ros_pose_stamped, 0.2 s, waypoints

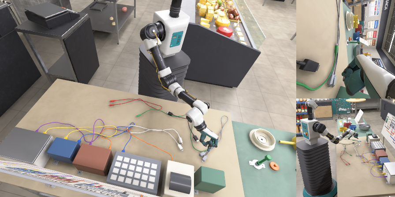R 722 -147 53, 62 -33 -71, 47 89 0, 0, tips 21 44 80, 18 48 125, 6 44 74, -10 40 66, -22 38 60. Base. Camera 865 -683 910, -55 36 -75, 47 88 7
pose: {position: {x: 0.7223, y: -0.1469, z: 0.0531}, orientation: {x: 0.222, y: 0.898, z: -0.091, w: 0.369}}
gripper: {position: 0.0000}
thumb: {thumb_x: 0.0213, thumb_y: 0.0438, thumb_z: 0.0805}
index: {index_x: 0.0176, index_y: 0.0477, index_z: 0.1245}
middle: {middle_x: 0.0062, middle_y: 0.0438, middle_z: 0.0745}
ring: {ring_x: -0.0097, ring_y: 0.0403, ring_z: 0.0663}
little: {little_x: -0.0224, little_y: 0.0385, little_z: 0.0600}
base: {forward: 0.0000, left: 0.0000, turn_left: 0.000}

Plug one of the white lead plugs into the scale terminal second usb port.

pose: {position: {x: 0.7229, y: -0.1467, z: 0.0523}, orientation: {x: 0.221, y: 0.898, z: -0.091, w: 0.370}}
thumb: {thumb_x: 0.0213, thumb_y: 0.0439, thumb_z: 0.0805}
index: {index_x: 0.0168, index_y: 0.0480, index_z: 0.1242}
middle: {middle_x: 0.0062, middle_y: 0.0438, middle_z: 0.0744}
ring: {ring_x: -0.0097, ring_y: 0.0396, ring_z: 0.0664}
base: {forward: 0.0000, left: -0.0001, turn_left: 0.000}
